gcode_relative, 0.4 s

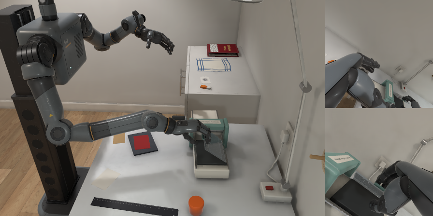R 689 -248 872, 53 6 -85, 84 9 53, 32, tips 16 22 124, 26 71 124, 6 71 125, -15 71 121. L 494 123 1123, 34 -88 -34, -89 -41 18, 96, tips 17 13 122, 29 -106 124, 6 -107 125, -18 -107 121. Camera 642 -1145 1574, -10 84 -53, 99 10 -2

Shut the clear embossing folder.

T1 G91 G1 X-20.7 Y-1.9 Z-35.7 A0.1 B-1.3 C-0.1 S31.9
T2 G91 G1 X0.0 Y0.1 Z0.0
